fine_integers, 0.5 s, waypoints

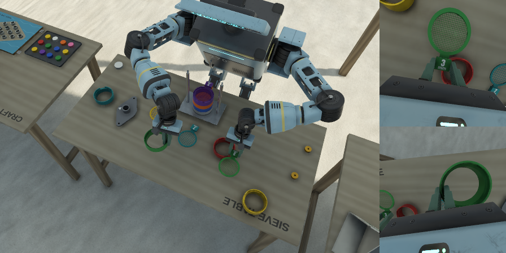R 631 -77 175, 26 4 -96, 15 -99 0, 9. L 506 198 79, 26 0 -97, 0 -100 0, 35. Base. Camera 1117 248 1241, -48 -21 -85, -42 91 1
63116,-7657,17480,-30831,-2262,-4186,923,50595,19846,7933,-31117,8,-4113,3487,0,0,0

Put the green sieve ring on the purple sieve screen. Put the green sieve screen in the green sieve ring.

59783,-12405,25123,-27963,-11420,-3717,0,50607,19849,7947,-31111,-5,-4119,2490,-1,0,0
